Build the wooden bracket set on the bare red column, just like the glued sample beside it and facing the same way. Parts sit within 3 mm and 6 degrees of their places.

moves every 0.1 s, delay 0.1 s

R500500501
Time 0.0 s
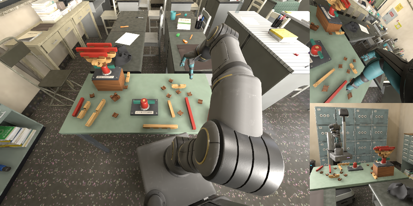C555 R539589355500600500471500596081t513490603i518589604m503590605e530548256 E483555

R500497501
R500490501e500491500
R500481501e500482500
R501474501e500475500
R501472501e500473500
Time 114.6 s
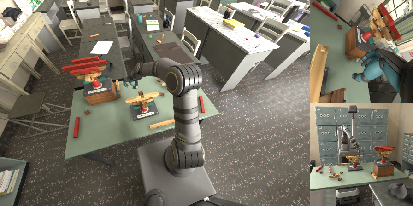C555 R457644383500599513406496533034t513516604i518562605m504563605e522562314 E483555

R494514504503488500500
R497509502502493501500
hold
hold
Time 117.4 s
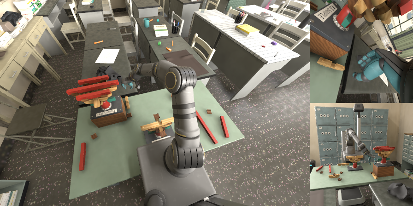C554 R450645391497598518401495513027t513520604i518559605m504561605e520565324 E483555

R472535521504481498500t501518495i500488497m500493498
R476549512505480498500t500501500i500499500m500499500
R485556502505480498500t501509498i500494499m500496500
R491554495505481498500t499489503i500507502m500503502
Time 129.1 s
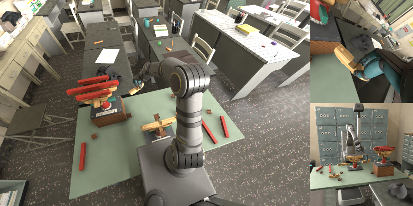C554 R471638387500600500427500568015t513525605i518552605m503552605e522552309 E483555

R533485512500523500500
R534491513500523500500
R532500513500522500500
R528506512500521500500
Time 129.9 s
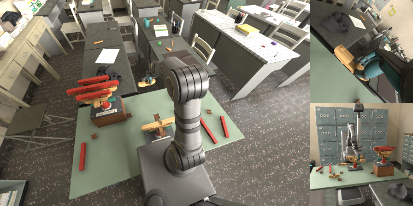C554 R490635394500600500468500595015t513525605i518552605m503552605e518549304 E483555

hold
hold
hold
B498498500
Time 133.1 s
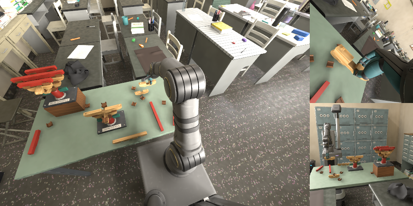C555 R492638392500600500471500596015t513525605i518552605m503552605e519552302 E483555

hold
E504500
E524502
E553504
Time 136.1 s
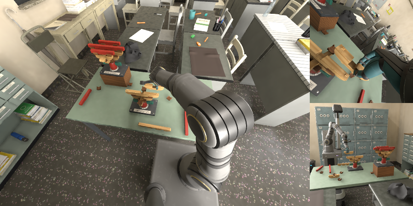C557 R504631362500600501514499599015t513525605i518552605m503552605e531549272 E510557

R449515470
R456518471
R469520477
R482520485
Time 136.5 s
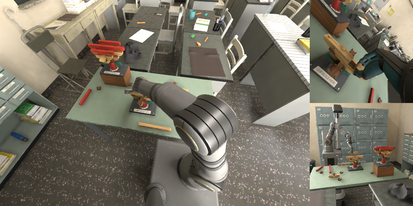C557 R487634353499600501512499599015t513525605i518552605m503552605e526548270 E510557

R493514493
hold
hold
hold
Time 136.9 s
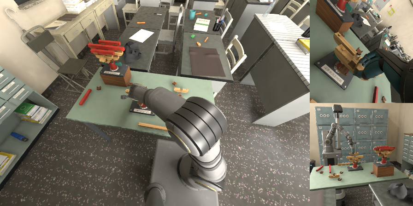C557 R484639350499600501512499599015t513525605i518552605m503552605e523549270 E510557

hold
hold
hold
R502499500
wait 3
R502505501
R502510500
R502512500
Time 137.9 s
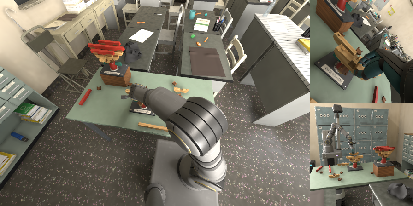C557 R483641350499600501513499599015t513525605i518552605m503552605e522552269 E510557

R501511500
R501510500
R501509501
R501509501
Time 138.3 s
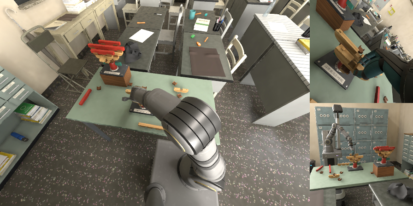C557 R484643350499600501512500599015t513525605i518552605m503552605e520551271 E510557

R501508501
R501506500
hold
hold
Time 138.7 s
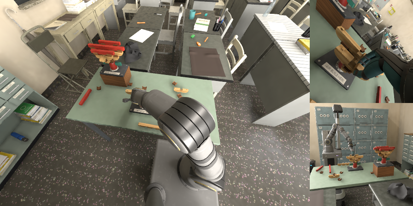C557 R484646350499600501512500599015t513525605i518552605m503552605e519552272 E510557

hold
hold
Rt497488499i500513500m500513500
Rt496482498i499511499m500512498
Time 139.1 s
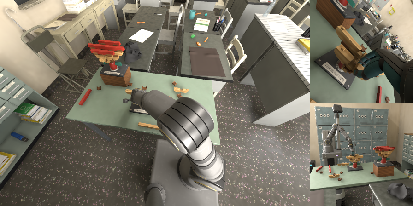C557 R484646350499600501512500599015t513524605i518553605m503552605e518552272 E510557

Ri499510498m501511497
Rt498490499i500508499m500508499
Rt500502501i501503501m500503502
Rt500506501i501501501m500500502
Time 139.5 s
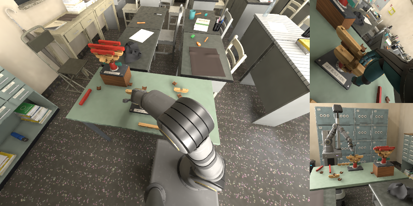C557 R484646350499600501512500599045t510508603i517565604m504566603e518552272 E510557

Rt500507501i500498501
hold
Ri500499500
hold
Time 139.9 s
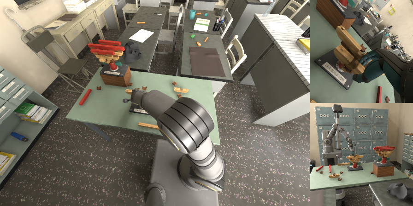C557 R484646350499600501512500599037t510515604i517564605m504565605e518552272 E510557

hold
R501490501t503500500i500499500m500499500
R502481501
R506470503
R513466505
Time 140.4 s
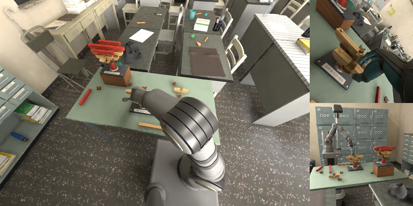C557 R484643350499600501512499599036t512515604i517563605m504564605e520551271 E510557

R529470513
R544478521500501499500
R555490528
R559499532
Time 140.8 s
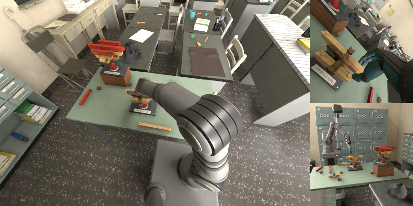C557 R493636355499600501513499599036t513515604i517563605m504564605e527550269 E510557

R560507533
R560512534500501500500
R559516534
R558518535
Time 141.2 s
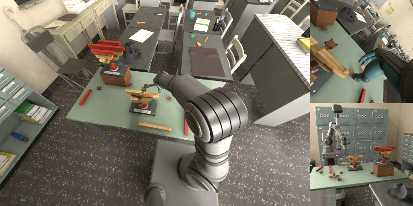C557 R510637364500600500514500599036t513515604i517563605m504564605e531550274 E510557

R556521535500501500500
R555523535
R554526535500501499500
R553528535
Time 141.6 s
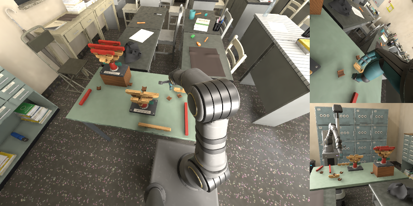C557 R531645377500600500515500599036t513515604i517563605m504564605e534554285 E510557

R552530535501501500500
R550532535501501500500
R548535535
R544539534
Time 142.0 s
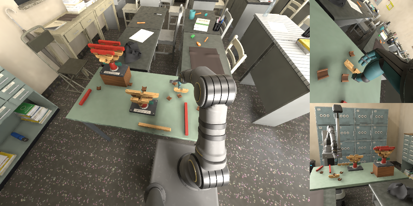C557 R548656389501600500516500599036t513515604i517563605m504564605e543562298 E510557

R538542532
R531543527
R521538520
R513530512
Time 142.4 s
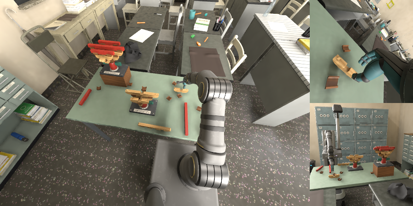C557 R561670400501600500516500599036t513515604i517563605m504564605e552575309 E510557

R506518506
hold
hold
R500500500
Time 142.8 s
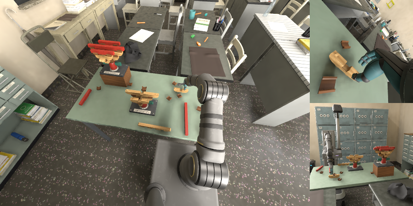C557 R563676402501600500516500599036t513515604i517563605m504564605e555582313 E510557

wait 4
R499499499
hold
hold
hold
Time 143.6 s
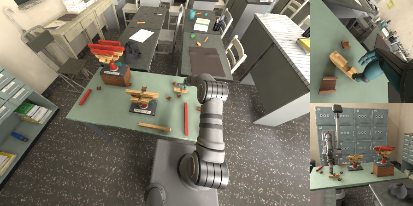C557 R563676402501600500516500599036t513515604i517563605m504564605e555582313 E510557

R501506500
R501512499500501500500
R500518499
R500519500
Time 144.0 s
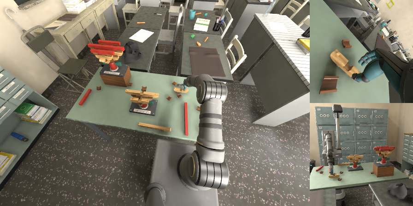C557 R563678402501600500517500599036t513515604i517563605m504564605e554583313 E510557

R500518500
R501515500
hold
hold
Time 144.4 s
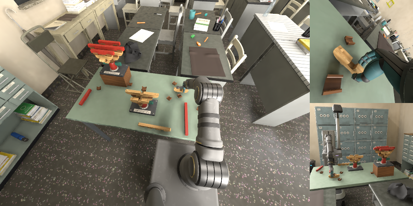C557 R563684402501600500517500599036t513515604i517563605m504564605e554587315 E510557

R500501500
hold
hold
hold
Rt501512500i500489500m500488500
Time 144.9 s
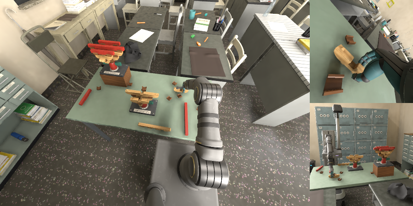C557 R563685402501600500517500599036t513515604i517563605m504564605e554588315 E510557

hold
hold
hold
Rt501506500i500496500m500497500
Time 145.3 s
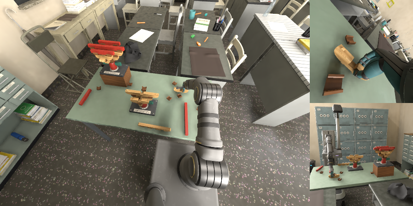C557 R563685402501600500517500599017t514524605i518554605m504554605e554588315 E510557

Rt501509499i500495500m500495500
Rt501512498i501494499m500494499
Rt501514496i500493498m499494498
Rt501516495i500492497m500493497
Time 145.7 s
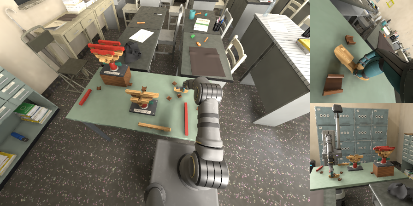C557 R563685402501600500517499599016t514525606i518553606m503553606e554588315 E510557

Rt500516494m500493496
hold
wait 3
R500492500
R499484500
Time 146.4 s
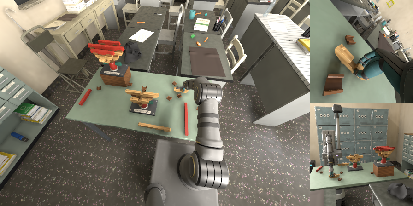C557 R563685402501600500517500599015t514525605i518553606m503553605e554588315 E510557

R494474498
R488469496
R481467493
R478470492
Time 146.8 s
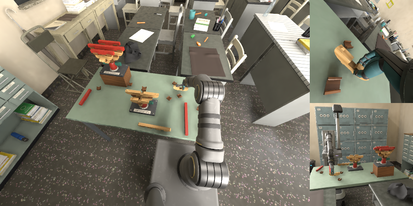C557 R560677401501600501517499599015t514525605i518553606m503553605e552583313 E510557

R483479494
hold
R497496499
hold
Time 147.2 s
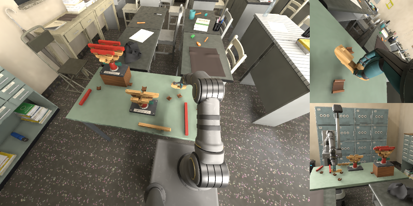C557 R555670399501600501517499599015t514525605i518553606m503553605e548577310 E510557

hold
hold
R489490496
R477480493
R462469488501499501500
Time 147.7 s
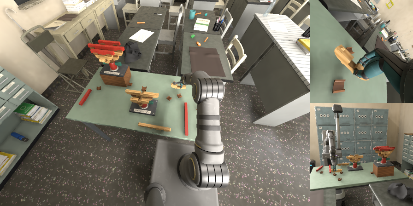C557 R554670399501600500517500599015t514525605i518553606m503553605e547576310 E510557

R453465485501498501500
R447464483501498501500
R445465483501498501500
R444466483501498501500
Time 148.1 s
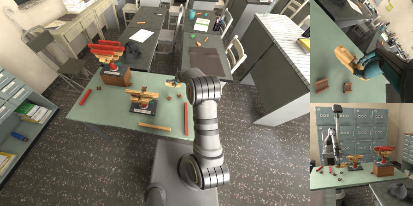C557 R540659395500600502515498599015t514525605i518553606m503553605e538568303 E510557

R443468482
R442470481500498501500
R441472481501498501500
R441474481
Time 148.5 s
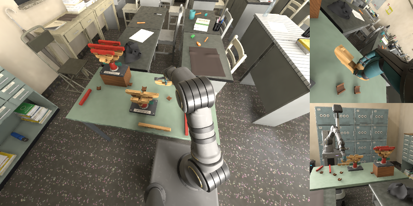C557 R520648389499600503513497599015t514525605i518553606m503553605e528562294 E510557

R440477480500499501500
R442482480
R446488482
R459497486
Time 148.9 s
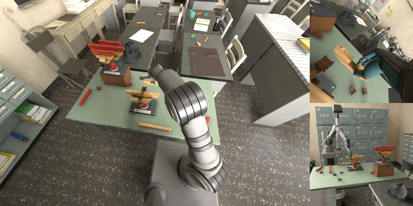C557 R500640382498600503512497599015t514525605i518553606m503553605e521560287 E510557

R473505490
R487507495
hold
hold
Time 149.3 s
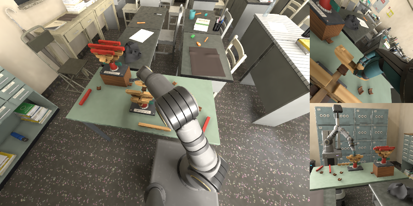C557 R489638379498600503511497599015t514525605i518553606m503553605e517559285 E510557

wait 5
R502500500
hold
hold
hold
R501504500
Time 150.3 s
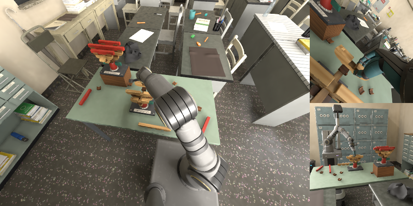C557 R489639379498600503511497599015t514525605i518553606m503553605e516559285 E510557

R501509500500499500500
R501512500
R501511500
R501509500
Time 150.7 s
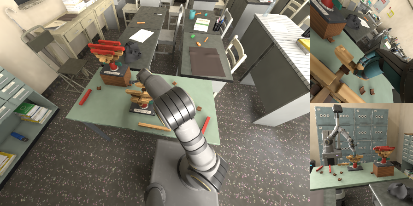C557 R488642379498600503511497599015t514525605i518553606m503553605e516560286 E510557

R502508500
R502508500500501500500
R502508500
R501506500
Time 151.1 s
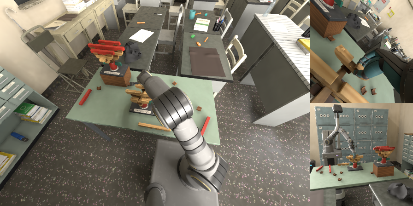C557 R489645379498600503511497599015t514525605i518553606m503553605e515561286 E510557

R501503500500501501500
hold
hold
hold
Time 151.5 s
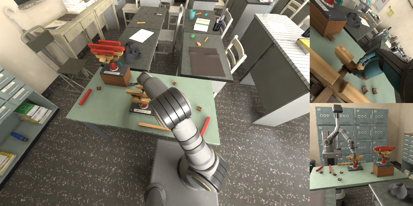C557 R489646379497600503512497599015t514525605i518553606m503553605e514562287 E510557

Rt496487499i500513500m500513500
Rt496482499i500512500m500512499
Rt497483498i499512499m500511498
Rt498489499i500507499m500508499
Rt499501500i500501500m500502501
